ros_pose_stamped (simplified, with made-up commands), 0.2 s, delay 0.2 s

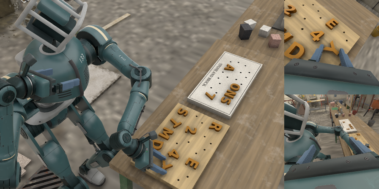R 279 -164 375, 2 93 -38, 99 3 13, 110. L 592 -32 16, 59 42 -69, 58 -81 0, 51. Base. Camera 928 -624 1020, -43 58 -69, 80 60 1
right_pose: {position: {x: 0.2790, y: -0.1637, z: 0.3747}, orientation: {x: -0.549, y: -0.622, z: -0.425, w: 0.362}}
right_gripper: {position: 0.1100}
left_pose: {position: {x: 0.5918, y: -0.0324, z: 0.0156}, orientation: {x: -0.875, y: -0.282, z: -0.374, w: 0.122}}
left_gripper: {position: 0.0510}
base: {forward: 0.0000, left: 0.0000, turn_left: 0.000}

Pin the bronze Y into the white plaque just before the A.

right_pose: {position: {x: 0.2791, y: -0.1634, z: 0.3747}, orientation: {x: -0.549, y: -0.622, z: -0.425, w: 0.362}}
left_pose: {position: {x: 0.5915, y: -0.0321, z: 0.0490}, orientation: {x: -0.875, y: -0.281, z: -0.374, w: 0.121}}
left_gripper: {position: 0.0413}
